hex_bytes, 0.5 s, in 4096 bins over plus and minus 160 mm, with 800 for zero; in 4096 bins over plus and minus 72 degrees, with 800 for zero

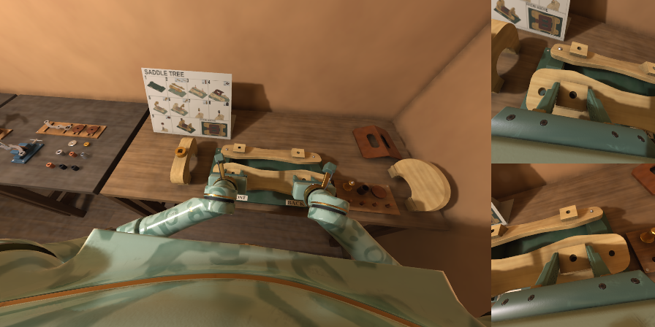R 204 512 267, 8 67 74, 99 0 -11, 50. L -44 513 294, 8 67 74, 99 -1 -10, 50. Base. Camera 650, 0 84 55, 100 0 0

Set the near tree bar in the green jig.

7BB7FF830800800800A3F7C77FB83680580C7FEA41800800800
